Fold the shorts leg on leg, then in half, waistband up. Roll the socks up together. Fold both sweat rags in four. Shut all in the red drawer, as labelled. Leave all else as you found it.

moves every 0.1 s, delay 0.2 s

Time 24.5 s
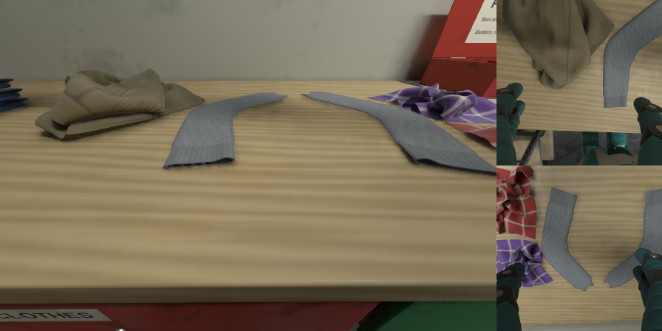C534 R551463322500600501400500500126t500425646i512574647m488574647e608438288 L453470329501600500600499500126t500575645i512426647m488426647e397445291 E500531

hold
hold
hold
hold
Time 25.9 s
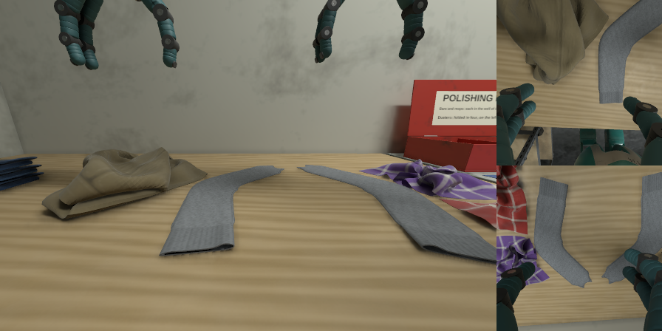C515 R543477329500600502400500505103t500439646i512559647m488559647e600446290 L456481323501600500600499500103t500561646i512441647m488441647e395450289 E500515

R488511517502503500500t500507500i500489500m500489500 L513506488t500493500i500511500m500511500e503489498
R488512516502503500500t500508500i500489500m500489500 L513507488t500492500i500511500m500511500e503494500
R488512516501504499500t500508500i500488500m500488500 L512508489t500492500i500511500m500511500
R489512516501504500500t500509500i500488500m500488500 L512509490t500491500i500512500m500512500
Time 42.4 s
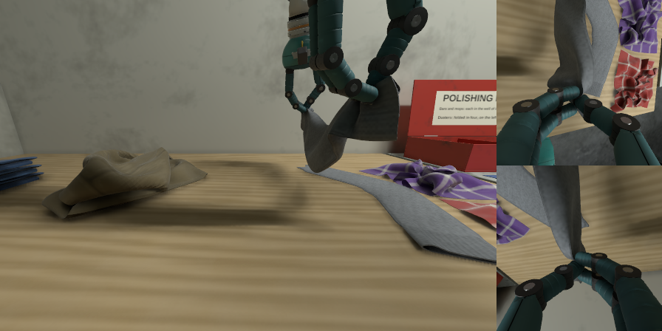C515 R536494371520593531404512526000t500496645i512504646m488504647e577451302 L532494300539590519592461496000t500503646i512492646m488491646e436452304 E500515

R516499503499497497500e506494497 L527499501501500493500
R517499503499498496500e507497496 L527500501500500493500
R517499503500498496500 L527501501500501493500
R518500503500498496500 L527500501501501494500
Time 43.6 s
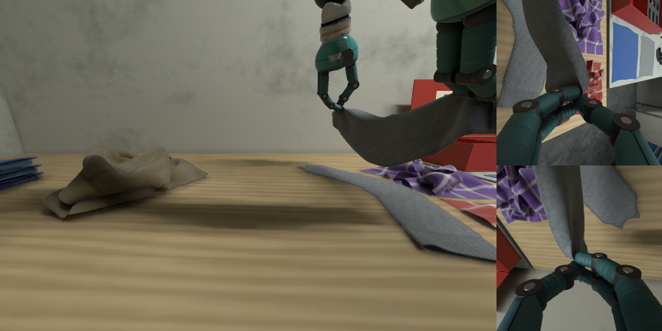C516 R560495368532589531405529516000t500497644i512504646m488504647e587452292 L569496295565574520576436491000t500503646i512492646m488491646e459462298 E500515

R521505503501497494500 L524505502501499493500
R521509503502497493500 L524510502501499494500
R523515503502496492500e512504495 L524515503500499494500
R523518503502496492500e512504494 L522518504500499494500
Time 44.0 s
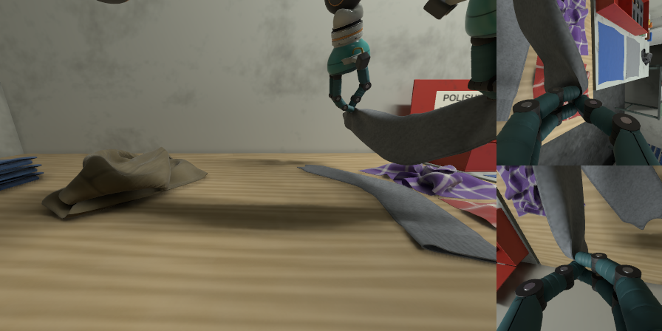C516 R568496370537587533407535512000t500497644i512503646m488504647e590453290 L578497296570568521570430491000t500503646i512492646m488491646e464465297 E500515

R519516502502497494500 L518516504501499495500
R513511502501498496500 L513510502501499496500
R507506501501499497500 L506506501
hold
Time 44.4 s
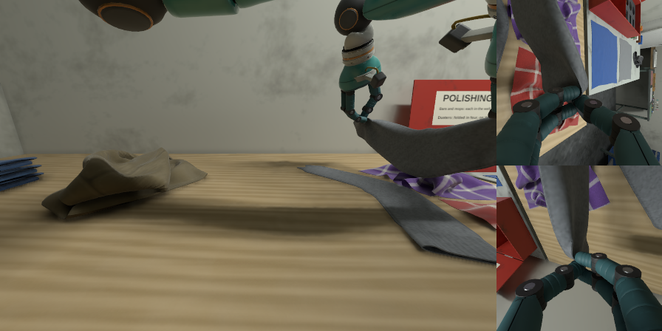C515 R577501377544581538411544508000t500497644i512503646m488504647e596452295 L589501304575562523565424492000t500503646i512492646m488491646e471470300 E500515

R500500500500500500500
hold
L500500500
hold
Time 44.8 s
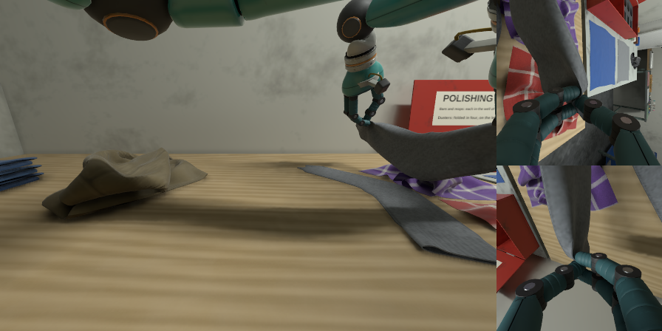C515 R579502378545580539412546507000t500497644i512503646m488504647e597453295 L590502304576560524564423492000t500503646i512492646m488491646e472472300 E500515

hold
hold
E496500
E478497
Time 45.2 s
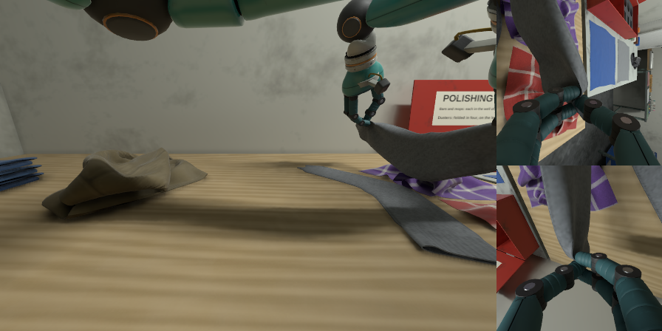C515 R579502378545580539412546507000t500497644i512503646m488504647e597453295 L590502304576561524564423492000t500503646i512492646m488491646e472472300 E500515

E449493
E417488
E396485
E393484
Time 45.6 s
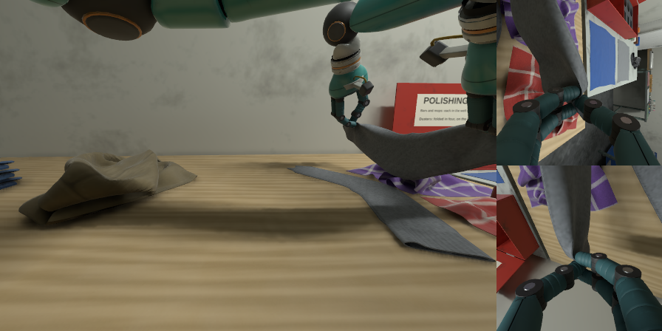C515 R572502381543580541411546503000t500497644i512503646m488504647e593453299 L586503308575561527564423495000t500503646i512492646m488491646e468472298 E495514

E411487
E444492
hold
hold
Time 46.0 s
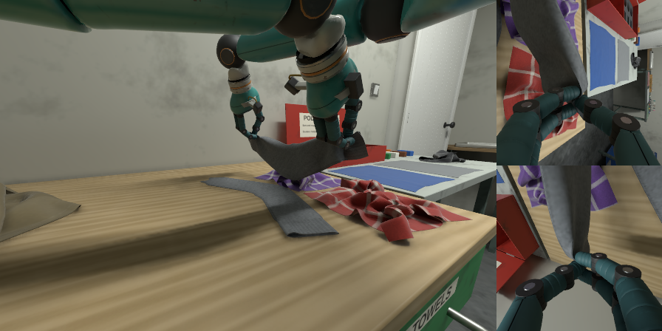C511 R506502393523580555418546467000t500497644i512503646m488504647e559453327 L549502332558561555560423521000t500503646i512492646m488491646e444472276 E469510

hold
hold
hold
hold
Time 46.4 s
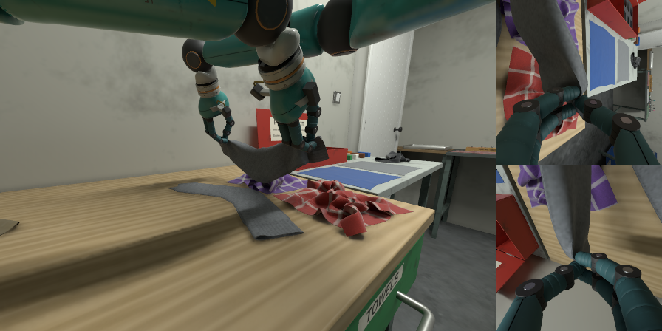C510 R486501395515580558423546456000t500497644i512503646m488504647e547452336 L536501340549561563557423530000t500503646i512492646m488491646e441471270 E465510

R499502499 L499503499
R497505497500500499500 L498505497
R495509496 L496508496
R494510495501500499500 L494510495500500499500
R494511494502500499500 L494511494
R493510494501500498500 L494510494
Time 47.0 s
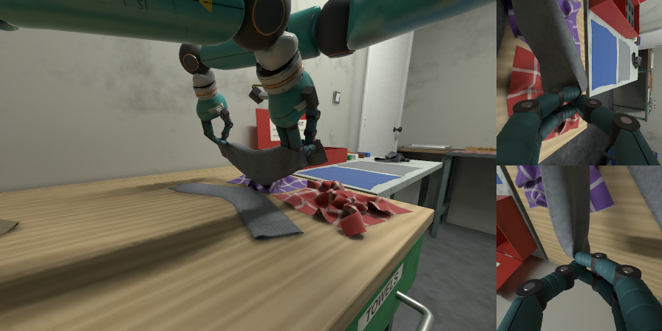C510 R484503394516580558424547456000t500497644i512503646m488504647e545453336 L535504339549561563557423530000t500503646i512492646m488491646e439472269 E465510

R493510494500501497500 L494509494
R493509494500501497500 L493510493499500500500
R492509493499500497500 L492510493498500499500
R493509493499501497500 L492509493498500499500e491502497
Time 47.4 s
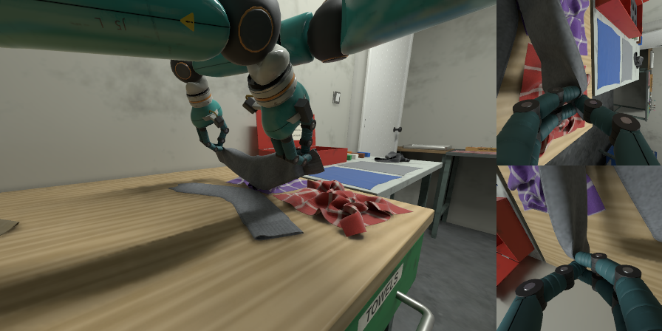C510 R481508391519579559425550457000t500497644i512503646m488504647e542455336 L533508337550560563556423530000t500503646i512492646m488491646e436476268 E465510

R492509493499501497500 L492508493498500499500
R492508492499500496500 L493507493497500499500
R492508492499500496500 L493509493
R492508492499501497500 L492508492498500500500
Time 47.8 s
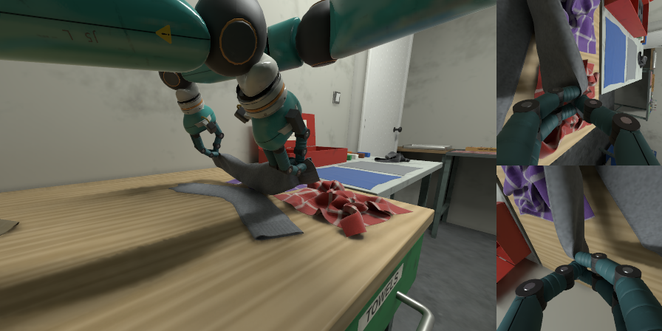C510 R478512388523579558426553457000t500497644i512503646m488504647e536457335 L529512333550561561555423532000t500503646i512492646m488491646e432478267 E465510

R492508493499501497500 L491508493498499500500
R492508493499500497500 L492509493498499500500
R492509493499500497500 L493509493497500500500
R492509493 L493509493497500500500
